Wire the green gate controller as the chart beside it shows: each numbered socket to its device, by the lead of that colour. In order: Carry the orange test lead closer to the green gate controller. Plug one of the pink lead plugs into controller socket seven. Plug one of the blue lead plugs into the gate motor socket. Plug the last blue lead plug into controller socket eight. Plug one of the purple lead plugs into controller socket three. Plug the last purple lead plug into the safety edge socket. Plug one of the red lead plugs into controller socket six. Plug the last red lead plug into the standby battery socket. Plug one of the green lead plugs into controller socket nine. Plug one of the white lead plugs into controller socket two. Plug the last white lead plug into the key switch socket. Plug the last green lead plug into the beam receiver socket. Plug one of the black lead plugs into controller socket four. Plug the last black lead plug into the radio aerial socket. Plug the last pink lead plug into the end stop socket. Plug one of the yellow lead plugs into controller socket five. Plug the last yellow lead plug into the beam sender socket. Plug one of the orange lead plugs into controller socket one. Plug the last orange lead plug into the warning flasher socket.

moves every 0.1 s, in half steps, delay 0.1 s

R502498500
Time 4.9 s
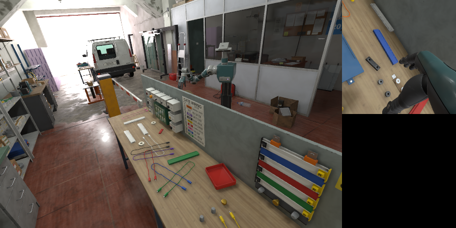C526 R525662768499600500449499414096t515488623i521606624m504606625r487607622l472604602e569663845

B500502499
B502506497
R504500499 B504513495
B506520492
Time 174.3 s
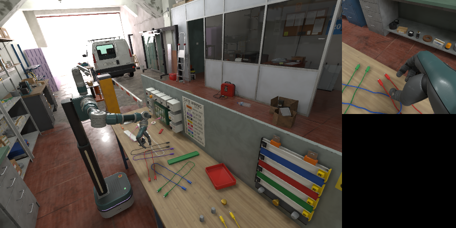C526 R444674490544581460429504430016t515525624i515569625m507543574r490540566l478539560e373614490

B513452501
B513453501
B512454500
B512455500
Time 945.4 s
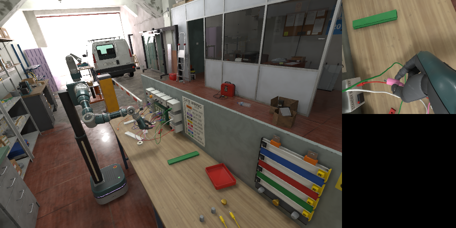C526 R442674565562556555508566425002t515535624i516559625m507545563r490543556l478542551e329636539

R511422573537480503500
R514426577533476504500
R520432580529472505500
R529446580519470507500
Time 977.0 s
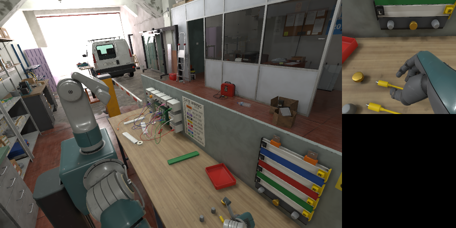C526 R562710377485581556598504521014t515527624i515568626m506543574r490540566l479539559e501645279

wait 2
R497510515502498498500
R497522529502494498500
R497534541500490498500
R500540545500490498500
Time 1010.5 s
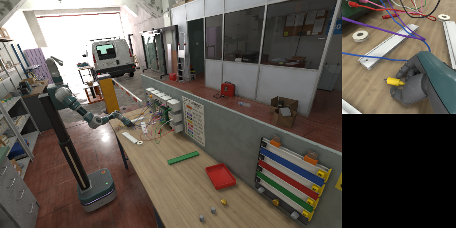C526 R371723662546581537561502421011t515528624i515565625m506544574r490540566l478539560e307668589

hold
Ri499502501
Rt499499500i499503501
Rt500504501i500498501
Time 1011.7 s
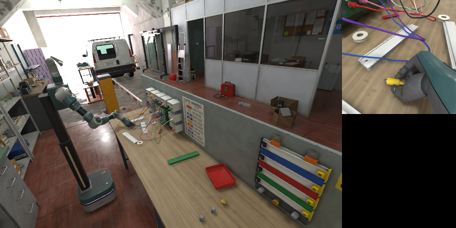C526 R372723662546581537561501421003t515534625i516560626m506544574r490540566l478539560e307668589

Rm500500497r500500497l501501497
Ri502487496m500500497r500500497l501500498
Rm500500497l500500498
Rm500500497r500500497l500500498
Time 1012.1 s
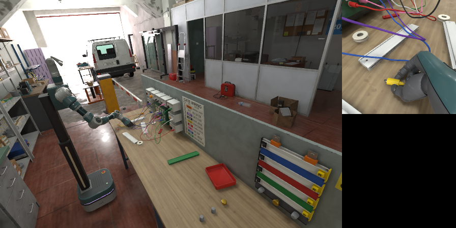C526 R372723662546581537561502421002t515534625i516559626m507544570r490540561l479540556e307668589

hold
Rm500500497r500501497l500501498
R496492501t501515495i503485495m500500497l500501498
R494470499t501516495i503484494m500500497r500501498l500501498
R494442491502500500500t501514496i502486495m500500497r500501498l500501498
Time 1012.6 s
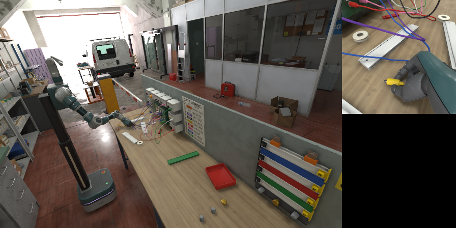C526 R371722662546581537561502421002t515534625i516559626m507544566r490541558l478541552e307668588

R492422477506502501500t501509497i501491497m500501498e517488456
R491414463511502502500i501492497r499502500e518486440
R491418449515502503500t501511497i501490497e512486429
R491424439517504503500t502512496i502489496r500501500e504486420
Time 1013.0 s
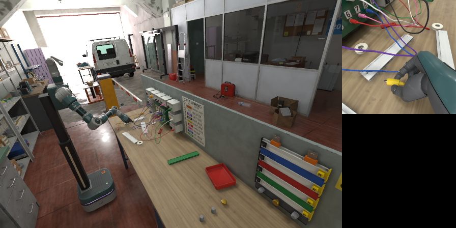C526 R370706657545579541560507420003t515534624i516559626m507545563r490542556l478542551e309666580

R490428435519504503500t502514496i502487496e500482419
R491432437519504505500t502515496i502485495e498480423
R491438441517504505500t502516495i502484494e498478429
R492448453513502504500e498480443
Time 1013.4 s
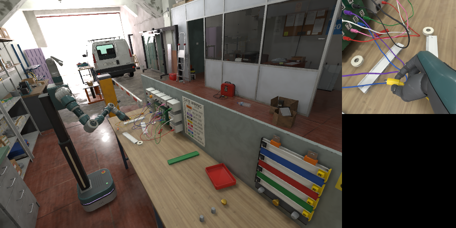C526 R368691643544575550557519420002t515534625i516559626m507545563r490543556l478542551e310662563

R494462467508502501500t502514495i503486495m500500499e499482458
R496478480506502501500t501509497i501491497
R497490492t501508498i501492498m500500501
Rr500500501l501500501
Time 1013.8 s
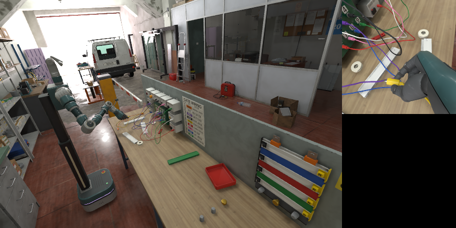C526 R368684637544572554556525421003t515534625i516559626m507545563r490543556l478542551e309659554

hold
Rm500499501
B503501500
B510501499
B522501498
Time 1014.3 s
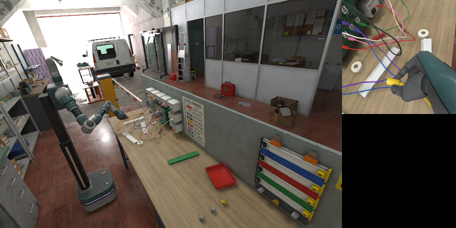C526 R368684637544572554556525421003t515534625i516559626m507544564r490543557l479542552e309659554

B533500497
B542501496
B547501495
B549501495
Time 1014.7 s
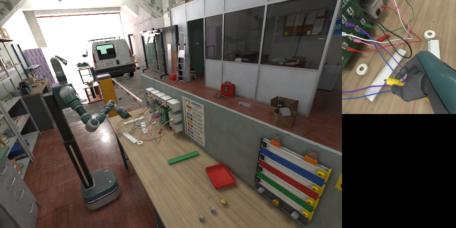C526 R378684642544572554555525421002t515534625i516559626m507544564r490543557l479542552e319659560

B547501495
B542501496
B535501496
B525501497
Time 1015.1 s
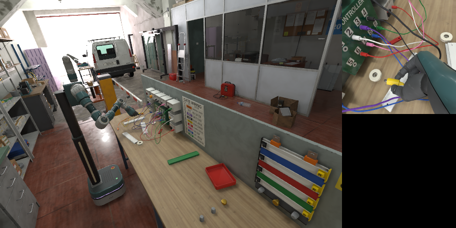C526 R396684651545572553554525420002t515534625i516559626m507544564r490543557l479542552e335659569

B514500498
hold
hold
hold
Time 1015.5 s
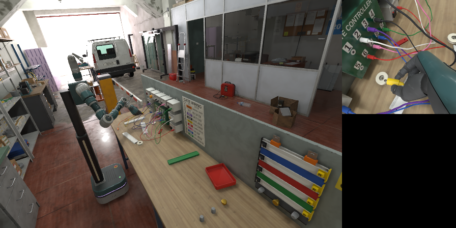C526 R402684654545572553554525420002t515534625i516559626m507544564r490543557l479542552e341659572

hold
hold
hold
hold
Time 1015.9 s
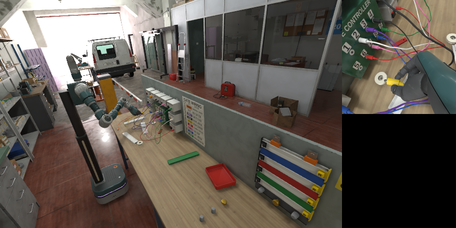C526 R401684654545572553554525420002t515534625i516559626m507544564r490543557l479542552e340659573

R496498501
hold
hold
R509508504500500502500
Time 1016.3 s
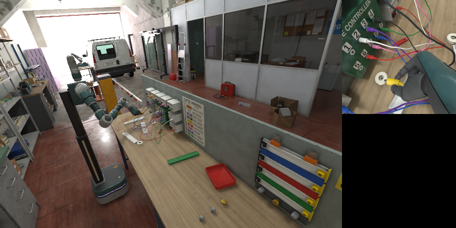C526 R401684654545572553554525420002t515534625i516559626m507544564r490543557l479542552e341659573

R523520506499502504500
R536530510499502506500
R545538512499502508500
R549540514499504508500t501509497m500500501l500500501
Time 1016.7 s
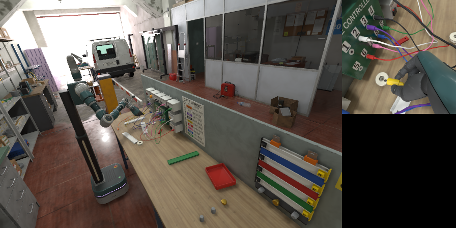C526 R406688655543574552552526419002t515534625i516559626m507544564r490543557l479542552e342659575

R551540513499504508500t502511497i502489497m500501500
R551536515499502506500t502512496i502488496m500501499r500500499l500500499e522496535
R552532517499502504500t501513496i502486495e525494538
R549522522499502504500t501515495i502485494m500500499e524494542
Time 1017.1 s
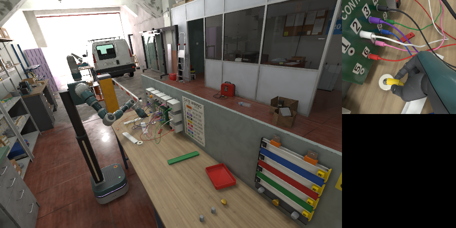C526 R417697658540576551549529418002t515534625i516559626m507545564r490543557l478541552e345660583

R543514525t502516495i503484494
R534504520m500500499r499501499
R521502515
R509500506t502514495i502487495
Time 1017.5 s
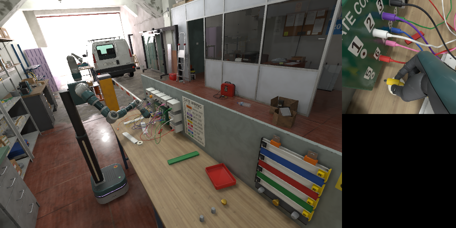C526 R427701662539577550548530417002t515534625i516558626m507545563r490543556l478541551e349659591

Rt501510497i501491497
Rt501508498i500493498m500500501
Ri501492498r500499501l500500501
R498498502500502500500
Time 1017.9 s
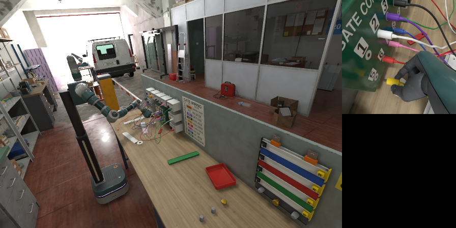C526 R429701663539577550548530417003t515534625i516559626m507545563r490543556l478542551e350659593

R503500506500510498500
R508502509500516498500
R510502510500512500500
R510498508500506500500
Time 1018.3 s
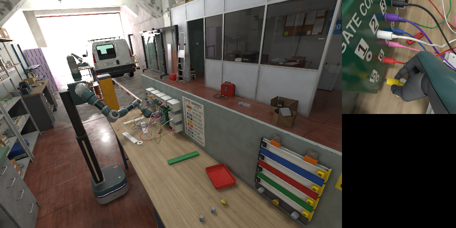C526 R430701664542577548543529415003t515534625i516559626m507545564r490542557l478542552e350659596

R509496504
R505498503
hold
R498498502
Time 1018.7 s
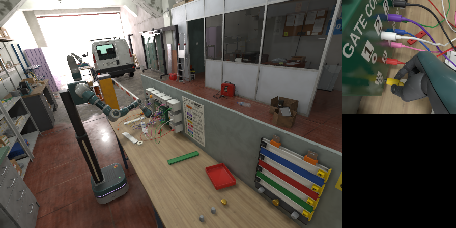C526 R432701665543577547540530413003t515534625i516559626m507545564r490542557l478542552e351659599

hold
hold
R500500502
R503500504
R505500505
